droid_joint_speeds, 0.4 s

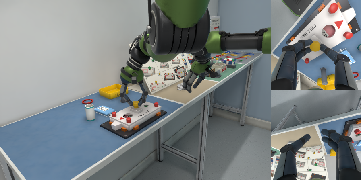R joints -3 -25 111 -46 -81 -62, 364 -299 947, 36 -9 -93, 20 98 -2, 29, tips 0 -24 145, 12 22 146, -12 23 147. L joints -41 19 66 -36 -83 -92, 489 -64 925, -6 -4 -100, 73 68 -7, 17, tips 0 18 144, 12 -17 145, -12 -16 145. Torso joints 826. Base. Camera -16 476 1248, 64 -69 -34, -74 -67 -5

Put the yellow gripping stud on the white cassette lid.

[0.00, 0.00, 0.00, 0.00, 0.00, 0.00, 0.77, 0.000, 0.000, 0.000, 0.000, 0.000, 0.000, 0.000, 0.000, 0.000, 0.17, -0.23, 0.32, 0.91, 0.93, -2.24, 0.98, 0.000, 0.000, 0.000, 0.000, 0.000, 0.000, 0.000, 0.000, 0.000, 0.000, 0.000, 0.000, 0.000]
